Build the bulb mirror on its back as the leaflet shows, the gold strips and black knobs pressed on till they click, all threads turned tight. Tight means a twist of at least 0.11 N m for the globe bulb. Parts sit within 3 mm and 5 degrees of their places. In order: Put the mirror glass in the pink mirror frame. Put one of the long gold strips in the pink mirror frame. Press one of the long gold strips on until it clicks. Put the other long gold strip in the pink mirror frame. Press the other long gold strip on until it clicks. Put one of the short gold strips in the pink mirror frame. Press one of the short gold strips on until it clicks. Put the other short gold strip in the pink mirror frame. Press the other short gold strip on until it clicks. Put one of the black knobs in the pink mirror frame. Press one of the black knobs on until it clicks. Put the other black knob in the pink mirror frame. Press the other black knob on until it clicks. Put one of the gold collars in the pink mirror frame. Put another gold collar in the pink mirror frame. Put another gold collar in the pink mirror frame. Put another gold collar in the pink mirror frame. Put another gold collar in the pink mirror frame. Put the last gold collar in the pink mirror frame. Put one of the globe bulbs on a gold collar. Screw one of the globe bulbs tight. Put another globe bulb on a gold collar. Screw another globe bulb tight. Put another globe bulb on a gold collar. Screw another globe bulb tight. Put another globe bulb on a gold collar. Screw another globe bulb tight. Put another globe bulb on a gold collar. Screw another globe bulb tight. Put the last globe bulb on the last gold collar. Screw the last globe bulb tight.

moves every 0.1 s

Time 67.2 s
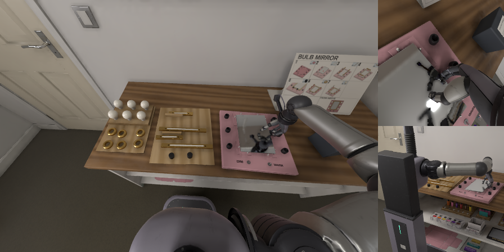C556 R594631332448585505585553492036t512517604i518566604m506566605r492534554e606568257 E503556

R504500499r500500501
R505500499500500496500i501503501m500501501
R505500499i501502501m500500501
R504500500i501501501m499499501
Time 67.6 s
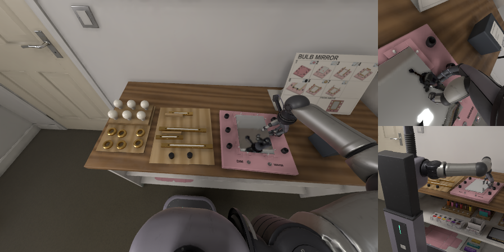C556 R596631332453588505588547492038t512517604i519567605m506567605r491534555e606569257 E503556

R503500500m499498500
R501500500i501501500
R499500500i501501500m500499500
R498500500m500499500
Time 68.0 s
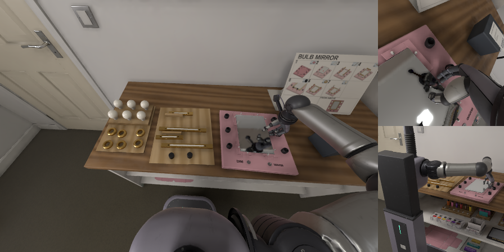C556 R597631332453588505588547491036t512516604i520566605m505565605r491534555e606569257 E503556

R497500500i501500500
R498498500m500499500
R500496500m500498499
Ri500499500
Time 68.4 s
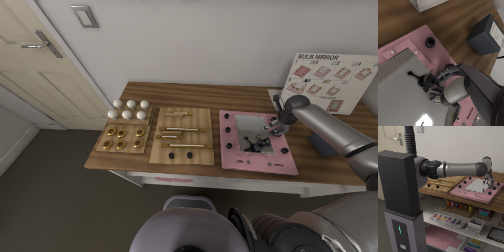C556 R596631332453588505588547491036t512516604i521566605m505564605r491534555e606569257 E503556

R501496500i499497500m500498500
hold
hold
R499499499i500499500
Ri500499500
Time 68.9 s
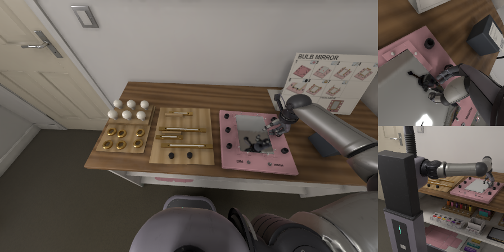C556 R597630332453588505588547491033t512516604i520563605m505562605r491534555e606569257 E503556

R499494499499500497500
R498485499499501492500
R491481489498502490500t500508500i500492500m500495500
R480484472498505493500t500510500i500490500
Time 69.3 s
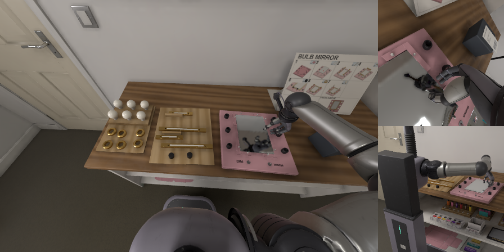C556 R596627331459591505590542490030t512518604i520561605m505561605r491534555e606568257 E503556

R470491454497507498500t500504500i500495500m500495500
R465498443497509503500t500504500i500496500m500495500
R464503442497510506500t500499500i500499500m500499500
R466506446498509507500t501511497i499493498m500495498r500500499
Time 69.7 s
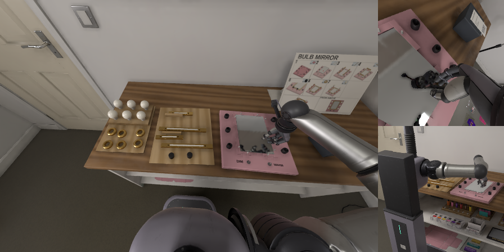C556 R587625316459591506589541481017t512524604i520553605m505555605r491534555e608569247 E503556

R471507455498508507500t500502500i500499500m500497500r500500501
R478507466t501512496i499494498m500493498r500500499
R485507479499504504500t503525488i498487495m499487494r500500498
R492507489499502502500t500504499i500498499m500498499r500499500
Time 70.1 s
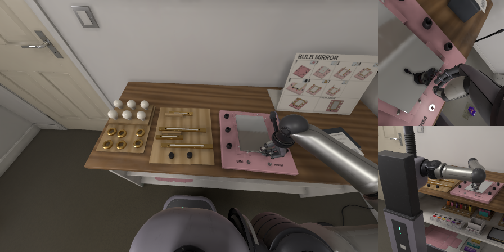C556 R579628304454588508585546474000t514537600i519546603m505547603r491534554e609571238 E503556

R496508496t499489504i501506502m501505502r500500501
R498509499m501507504
R499510500
R500509501
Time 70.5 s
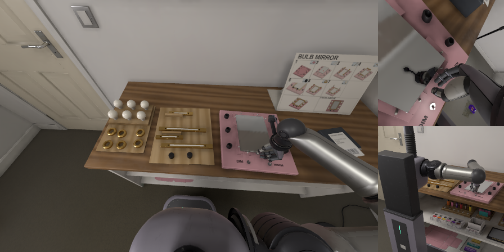C556 R578631303453588508584547473011t513528604i520551605m505552605r491534555e609572237 E503556

R500506502
R499503503
R499501503
R499500504
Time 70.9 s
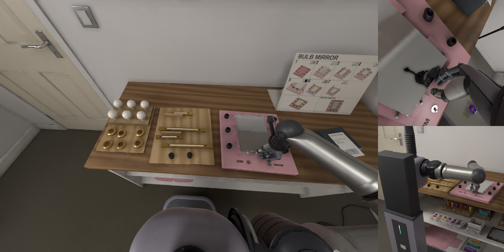C556 R578632303453588508584547473013t513526604i520552605m505552605r491534555e609572238 E503556

R500499502
R499498500
R499495498
R499490498
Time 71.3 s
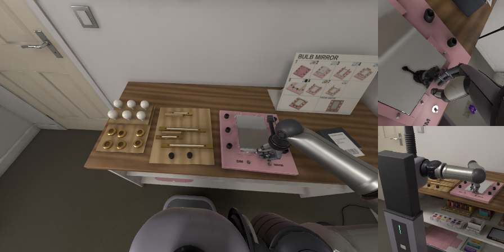C556 R578632304453588508584547473013t513526604i520552605m505552605r491534555e609571238 E503556

R499489498
R499491499
hold
hold
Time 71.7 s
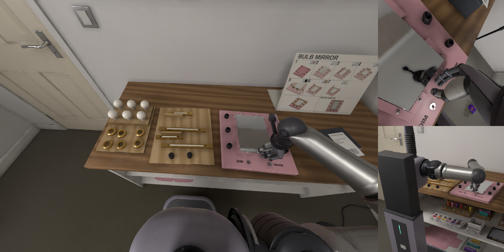C556 R578629303453588508584547473013t513526604i520552605m505552605r491534555e609571238 E503556

hold
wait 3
R499500501
R499500502
hold
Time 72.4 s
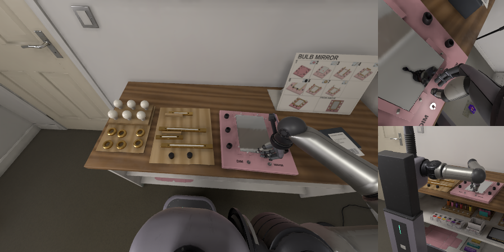C556 R578629303453588508584547473013t513526604i520552605m505552605r491534555e609571238 E503556

hold
hold
hold
E496492
E487473
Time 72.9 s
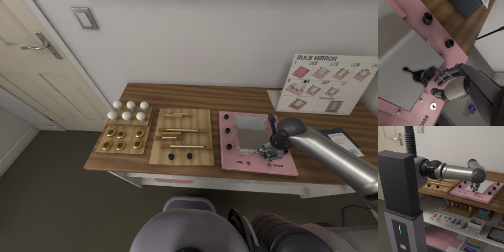C555 R577630304453588507584547474013t513526604i520552605m505552605r491534555e609572239 E503555

E477453
E474447
E481460
hold
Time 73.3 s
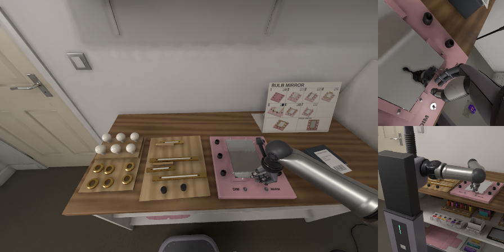C543 R570633308453588503586547482013t513526604i520552605m505552605r491534555e608575246 E498544

hold
hold
hold
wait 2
R496486501500498499500t500496500i500505500m500505500
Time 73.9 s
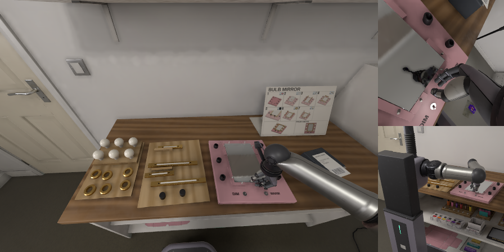C542 R570633308453588503586547483013t513526604i520552605m505552605r491534555e608575247 E497543

R489474503501493498500t500491500i500509500m500509500
R470472508502483496500
R451480512503472493500
R437489516504464491500e483486557
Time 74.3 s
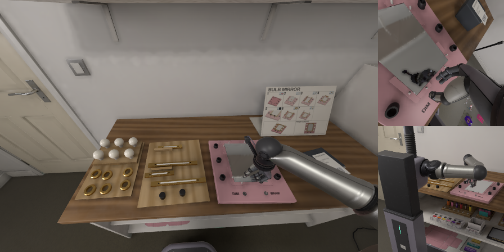C542 R560626311458590495590543502030t512518604i520560605m505561605r491534555e607573253 E497543

R431495518505460490500e475486564
R429498516505458490500e470489564
R429500514506458490500
R429500510507458491500
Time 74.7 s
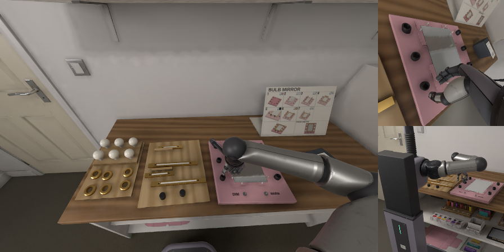C542 R538626316474595484584531546030t512518604i520561605m505561605r491534555e598569274 E497543

R430501507508458492500
R431502502509458493500e458492544
R432503498510458494500e457496539
R434504494510458495500e459497533
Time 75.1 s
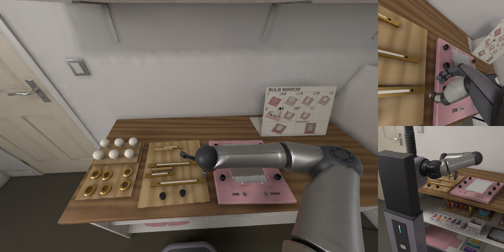C542 R517627317489598485555518582031t512518604i520561605m505561605r491534555e584566290 E497543

R435504491511458496500e458498529
R436505489511459497500e459499526
R438506488511460498500e459500522
R447513489509465498500e465504518
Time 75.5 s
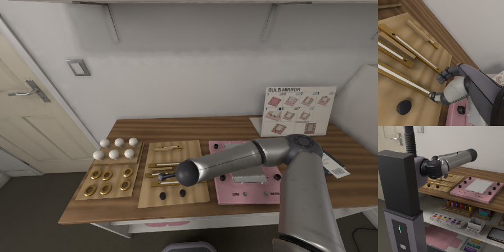C542 R497629314498600494512506599031t512518604i520561605m505561605r491534555e570565299 E497543

R458520491508472499500
R474522494505482499500
R486521496
R495516499
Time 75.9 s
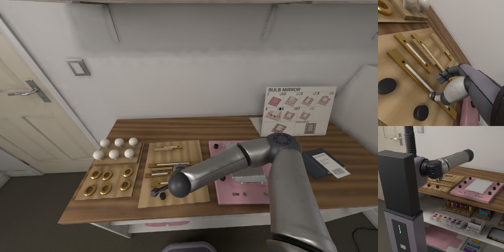C542 R488636313500600500492500600031t512518604i520561605m505561605r491534555e562568303 E497543

R498511499
hold
hold
R500500500
hold
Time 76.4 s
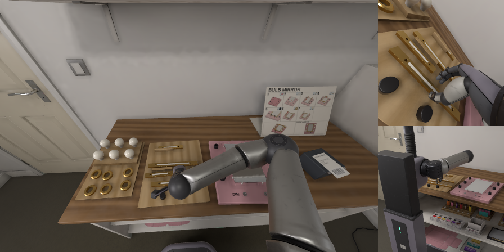C542 R488638313500600500492500600031t512518604i520561605m505561605r491534555e561570303 E497543

hold
hold
R499505500
R499511500
R499514500
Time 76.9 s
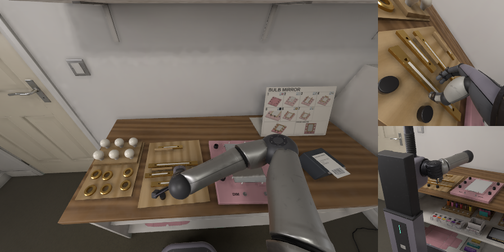C542 R488639313500600500492500600031t512518604i520561605m505561605r491534555e561570303 E497543

R499513500t500504500i500496500m500495500
R499510500t500505500
Rt500505500i500496500m500494500
Rt500504500i500496500
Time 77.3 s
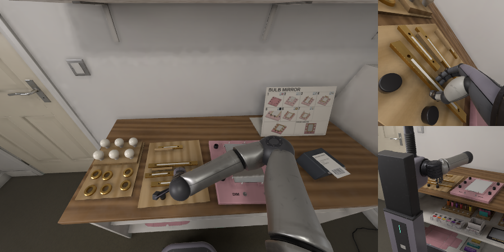C542 R488643313500600500492500600022t513522604i520557605m505556606r491534555e560572304 E497543

Rt500505499m500497499
R500500499t502520493i499490497m499490495r500500498
Rt504533485i498484494m499483492
R500496499t504533483i498483493m499482491r500500497
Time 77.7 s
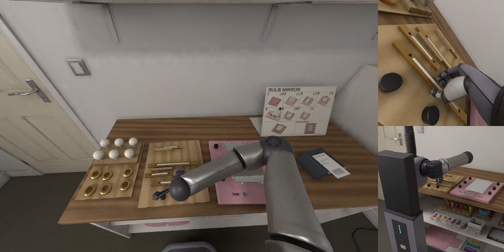C542 R488643313500600500492500600014t513526603i519554605m505553604r491534554e560572304 E497543

R499492499t504531485m499483492
R499487500t503527487i498485494m499485493r500500498
R499485500t502522491i498489496m500488495r500500498e505494499
R500486500t501516495i499492498m501492497r500500498
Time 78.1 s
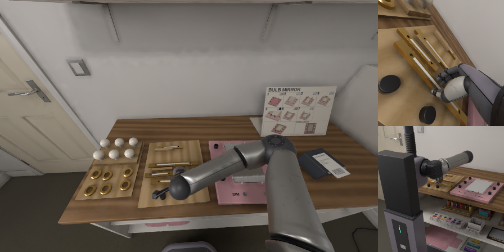C542 R488640313500600500492500600014t513526604i519554605m504553605r491534551e560571303 E497543

R500489499t500511497i500494499m501494498r500500498
R499493499t500507498i500496499m500495498r500501498
R499496499t500505498i500498499m500497499r500501498
Rt500504499m500498499
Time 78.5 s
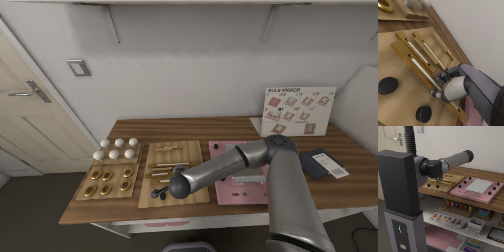C542 R488638313500600500492500600016t513525604i520554605m505553605r491535549e561570303 E497543

Rt500503500i500499500
Rt500508498i499497499m500496498r500500501
Rt501515495i499494498m499493497
R502493501500499500500t501516495i499493498r500501500
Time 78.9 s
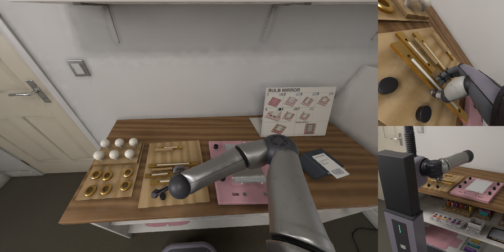C542 R488638313500600500492500600016t513525604i520553605m505553605r491535549e561570303 E497543

R507482502500497500500m499492497r500501499
R519475507500492500500t501516495i499492498r500501498
R536476513500484500500e558485469
R551480518500478500500t501515495i499493498e575490453
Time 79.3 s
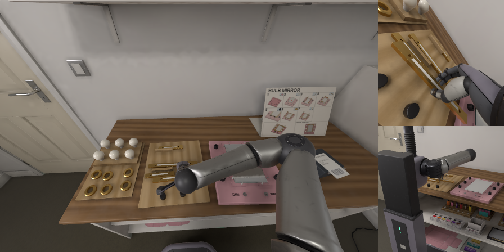C542 R494632315500600499484501599015t513525604i520553605m505553605r491536547e570566299 E497543

R560483521500474499500t501513496i499494498m500493498e578497441
R563485521500472499500t500511497i499495499m500494499
R563486521500472499500t500509498i500496499m500495499
R563488521501472499500t500508498m500496498
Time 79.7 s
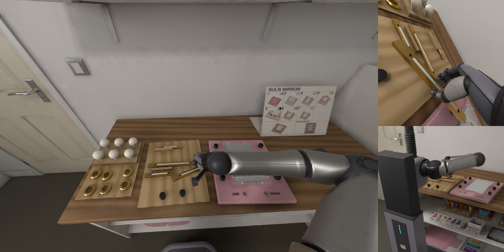C542 R513626322501600499456502590016t512525604i519554605m505553606r491536547e593564279 E497543

R564489521501472500500t500506498i500497499m500497498
R565490520501471500500t500504499i500498500m500497499r500500501
R566490519501471500500t500503499i500499499m500498499r500499502
R566492518501470500500t500505499m500497499
